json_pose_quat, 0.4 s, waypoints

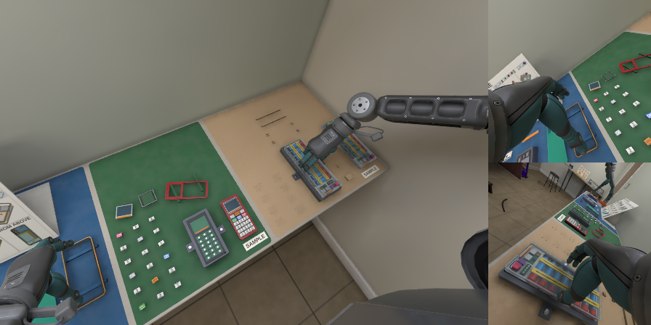R 351 -373 878, 0 0 -100, 1 100 0, 64, tips 15 8 124, 24 87 126, 6 87 126, -10 40 66. L 368 312 980, 0 1 -100, -100 0 0, 96, tips 15 12 123, 21 -106 124, 4 -106 125, -13 -107 122. Base. Camera 184 50 1499, 39 -30 -87, -51 -86 7
{"right": {"position": [0.351, -0.373, 0.878], "rotation": [0.000, -0.003, -1.000, -0.001], "gripper": 0.064, "thumb": [0.015, 0.008, 0.124], "index": [0.024, 0.087, 0.126], "middle": [0.006, 0.087, 0.126], "ring": [-0.010, 0.040, 0.066]}, "left": {"position": [0.368, 0.312, 0.980], "rotation": [0.003, -0.707, 0.707, 0.002], "gripper": 0.096, "thumb": [0.015, 0.012, 0.123], "index": [0.021, -0.106, 0.124], "middle": [0.004, -0.106, 0.125], "ring": [-0.013, -0.107, 0.122]}, "base": [0.000, 0.000, 0.000]}

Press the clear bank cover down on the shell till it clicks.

{"right": {"position": [0.351, -0.372, 0.879], "gripper": 0.042, "thumb": [0.015, 0.018, 0.124], "index": [0.023, 0.079, 0.126], "middle": [0.006, 0.079, 0.125], "ring": [-0.010, 0.040, 0.065]}}
